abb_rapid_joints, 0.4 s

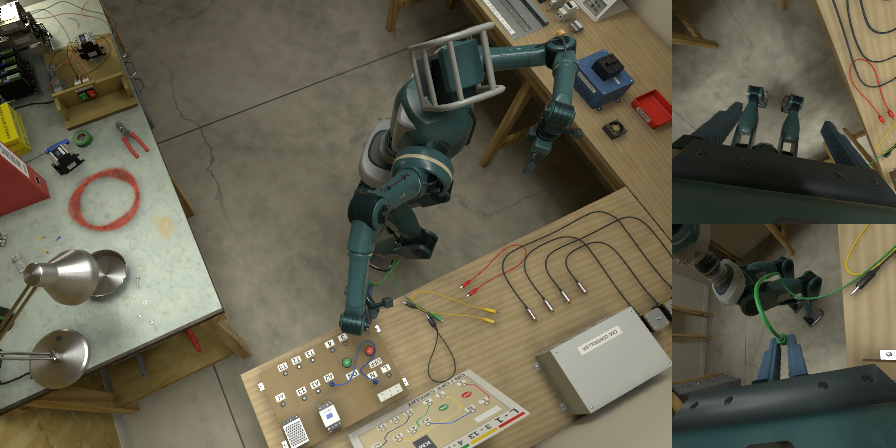R joints 29 133 -98 84 -20 97 54, 4 -554 132, 0 73 -68, 74 -47 -49, 11. L joints 111 13 -79 99 -67 102 -90, 352 -14 249, 0 0 -100, 0 -100 0, 110. Torso joints 322. Base. Camera 37 -969 1532, -13 37 -92, 94 34 1
T_ROB_R: MoveAbsJ [29.0,133.5,-97.6,84.3,-19.7,96.7,54.2], vmax, fine, tool0;
T_ROB_R: g_MoveTo 10.8;
T_ROB_L: MoveAbsJ [110.6,12.7,-78.8,98.8,-67.3,101.7,-89.5], vmax, fine, tool0;
T_ROB_L: g_MoveTo 110.0;
Set_torso [322.4];
Set_base [0.0,0.0,0.0];

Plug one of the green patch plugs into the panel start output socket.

T_ROB_R: MoveAbsJ [31.2,137.2,-111.3,76.3,-14.4,89.3,64.1], vmax, fine, tool0;
T_ROB_R: g_MoveTo 0.0;
